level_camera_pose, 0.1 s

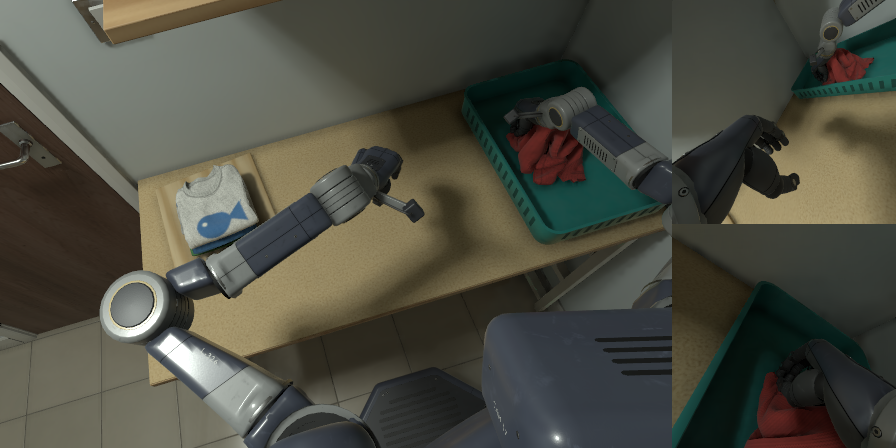R 393 869 694, 0 100 0, -5 0 100, 0, tips 16 47 121, 22 60 125, 4 56 124, -13 53 122, -28 55 110. L 38 684 433, 7 98 16, -42 17 -89, 45, tips 15 -17 124, 21 -77 125, 4 -77 125, -12 -77 122, -27 -79 109. Base. Camera 1687, -8 88 46, 100 9 0
R598717423500600500495500600000t500500500i500500500m500500500r500500500l500500500 L509671358507598516458517411045t500500500i500500500m500500500r500500500l500500500 B500500500

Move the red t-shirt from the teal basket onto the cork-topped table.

Rt502514494i499486495m501496498l501501500
